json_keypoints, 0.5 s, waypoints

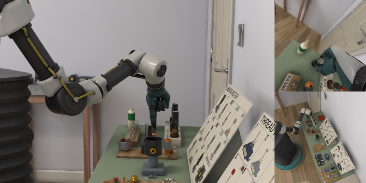R 585 -204 42, 0 1 -100, 81 58 0, 11, tips 15 30 124, 15 68 125, 7 44 65, -10 42 58, -21 41 53. Base. Camera -418 -1202 357, 67 73 -15, 74 -68 1
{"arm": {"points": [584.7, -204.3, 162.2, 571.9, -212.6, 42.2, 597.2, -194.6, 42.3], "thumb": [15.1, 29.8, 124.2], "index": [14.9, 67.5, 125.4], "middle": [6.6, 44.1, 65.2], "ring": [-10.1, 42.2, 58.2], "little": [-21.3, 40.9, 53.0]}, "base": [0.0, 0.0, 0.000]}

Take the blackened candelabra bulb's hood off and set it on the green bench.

{"arm": {"points": [584.7, -204.3, 162.3, 570.3, -213.4, 42.2, 598.5, -193.7, 42.3], "thumb": [15.1, 26.5, 124.2], "index": [14.7, 70.9, 125.3], "middle": [6.5, 44.1, 65.4], "ring": [-10.3, 42.2, 57.8], "little": [-20.9, 40.8, 53.1]}, "base": [0.0, -0.1, 0.000]}
